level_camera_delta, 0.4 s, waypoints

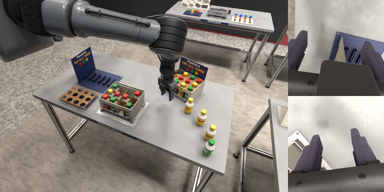R 138 665 713, 11 99 9, 65 0 -76, 50. L -409 541 1312, 4 100 5, 93 -2 -36, 94. Base. Camera 826, 1 68 73, 100 -1 0

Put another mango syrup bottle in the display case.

R634514517506531491500 L500500500 B500500500
